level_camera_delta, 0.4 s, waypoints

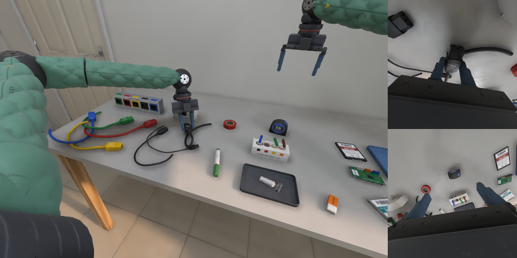R 395 183 672, 0 100 0, 85 0 -52, 110. L -28 428 642, 12 94 -31, 96 -3 28, 35. Camera 466, 0 56 83, 100 0 0

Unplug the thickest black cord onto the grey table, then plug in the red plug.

R500501500500500500500 L501512499499498500519
